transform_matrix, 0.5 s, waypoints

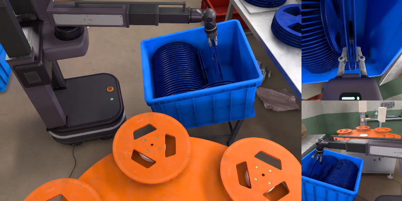R 832 -193 796, 29 -6 -96, 95 -14 29, 17. Camera 242 -1259 1809, 12 59 -80, 98 -21 -1
matrix: 0.148 0.947 0.287 0.832 0.989 -0.136 -0.060 -0.193 -0.018 0.292 -0.956 0.796; gripper: 0.017

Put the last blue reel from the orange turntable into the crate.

matrix: 0.150 0.944 0.293 0.832 0.988 -0.137 -0.065 -0.193 -0.021 0.299 -0.954 0.746; gripper: 0.000
